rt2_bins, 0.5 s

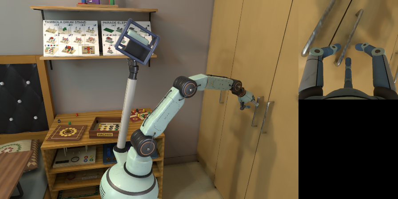R 744 16 343, 79 0 -62, 0 100 0, 42, tips 0 -29 146, 25 14 146, -25 15 146. Base. Camera -368 -893 858, 35 86 -36, 93 -37 1

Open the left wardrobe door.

0 160 129 103 128 128 128 176 128 125 129 131 130 128 126 130 129 128 128 128
